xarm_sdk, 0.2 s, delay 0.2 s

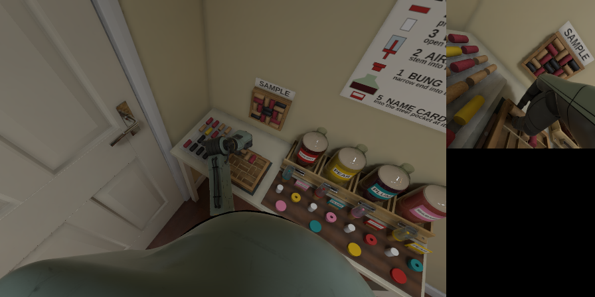R 624 134 40, 17 -21 -96, 96 -21 21, 10, tips 19 36 149, 21 75 150, 8 54 76, -13 52 67. Base. Head 21 55. Camera 97 26 802, 54 21 -82, 36 -93 0
arm.set_servo_cartesian([623.7, 134.4, 40.4, 167.7, 9.7, 75.8])
arm.set_gripper_position(70)
arm.move_thumb(19.1, 35.5, 148.6)
arm.move_index(21.0, 74.5, 150.2)
arm.move_middle(8.2, 53.8, 76.1)
arm.move_ring(-13.5, 52.1, 67.4)
base.move(0.0, 0.0, 0.0)
head.move(21.3, 54.9)

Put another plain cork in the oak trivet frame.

arm.set_servo_cartesian([623.7, 134.4, 39.6, 167.7, 9.7, 75.8])
arm.set_gripper_position(105)
arm.move_thumb(19.2, 33.2, 148.6)
arm.move_index(20.0, 78.4, 150.1)
arm.move_middle(8.2, 53.8, 76.0)
arm.move_ring(-13.5, 52.2, 67.4)
base.move(0.1, 0.0, 0.0)
